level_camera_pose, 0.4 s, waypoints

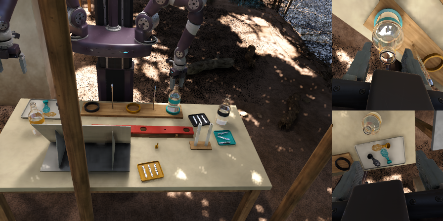R -648 698 1092, 0 100 0, -100 0 -7, 94. L 148 868 1330, 0 100 -1, -83 0 -56, 55. Base. Camera 1071, 6 62 78, 100 -10 0
R338674523500600500400500493094 L537717582500600499417500444055 B500500500

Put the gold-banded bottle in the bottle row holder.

R339676523 L537715582501600500417500444055
